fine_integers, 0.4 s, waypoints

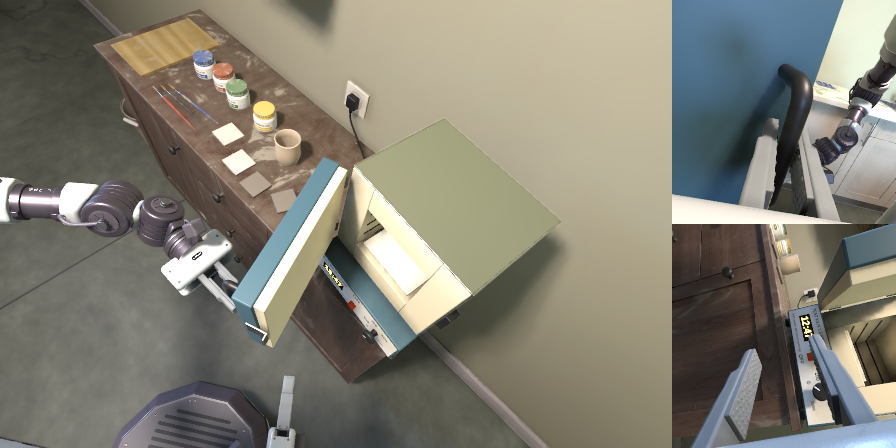R 276 -268 24, 99 12 -5, 5 1 100, 50. L 347 -173 230, -51 -86 0, -86 51 0, 14. Camera 199 -294 798, 51 1 -86, 19 -98 11
27597,-26765,2409,11841,13368,12720,4954,34681,-17291,22965,8077,-14184,8012,1379

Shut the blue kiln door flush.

27346,-26589,1986,11844,13408,12726,4954,31176,-27565,22911,8734,-13883,8651,42
